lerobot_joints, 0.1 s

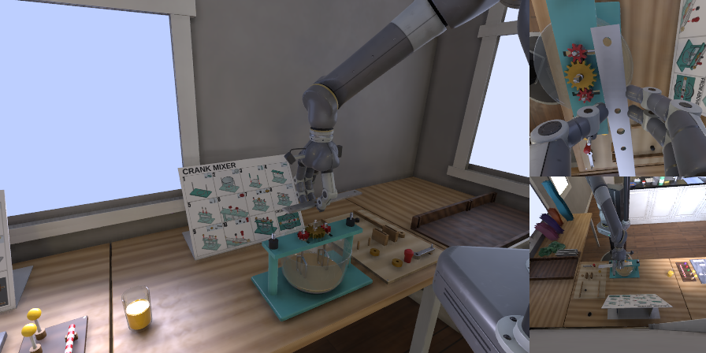R joints -22 23 29 109 -34 59 19, 424 363 1023, 7 -1 -100, 89 44 6, 24, tips 0 -25 175, 30 18 177, 0 23 178, -30 94 176. Torso joints 782. Base. Camera -318 446 1342, 94 8 -32, 9 -100 1
{"j1.pos": -22.3, "j2.pos": 22.7, "j3.pos": 29.1, "j4.pos": 108.6, "j5.pos": -34.0, "j6.pos": 58.9, "j7.pos": 18.6, "grip.pos": 16, "thumb_x.pos": 0.0, "thumb_y.pos": -24.5, "thumb_z.pos": 175.2, "index_x.pos": 30.3, "index_y.pos": 17.7, "index_z.pos": 177.0, "middle_x.pos": 0.0, "middle_y.pos": 23.1, "middle_z.pos": 177.9, "ring_x.pos": -30.3, "ring_y.pos": 94.2, "ring_z.pos": 176.0, "t1.pos": 781.6, "forward.pos": 0.0, "left.pos": 0.0, "turn_left.pos": 0.0}

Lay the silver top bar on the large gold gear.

{"j1.pos": -26.8, "j2.pos": 19.8, "j3.pos": 30.5, "j4.pos": 110.5, "j5.pos": -33.6, "j6.pos": 61.0, "j7.pos": 23.9, "grip.pos": 6, "thumb_x.pos": 0.0, "thumb_y.pos": -0.4, "thumb_z.pos": 164.9, "index_x.pos": 30.3, "index_y.pos": 1.4, "index_z.pos": 170.9, "middle_x.pos": 0.0, "middle_y.pos": 1.4, "middle_z.pos": 169.7, "ring_x.pos": -30.3, "ring_y.pos": 94.3, "ring_z.pos": 175.9, "t1.pos": 781.6, "forward.pos": 0.2, "left.pos": 0.0, "turn_left.pos": 0.0}
